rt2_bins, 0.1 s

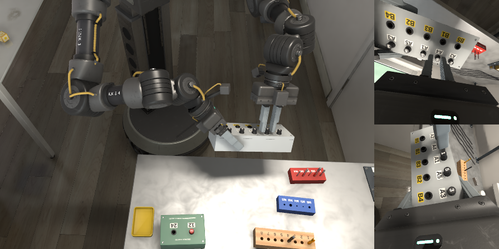R 627 -243 158, 71 30 -64, 69 -47 55, 90. L 681 -173 202, 35 -44 -83, 58 80 -18, 19. Camera 868 -644 898, -41 38 -83, 68 74 0

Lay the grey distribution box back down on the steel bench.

0 128 128 128 128 128 128 70 128 128 128 145 112 92 212
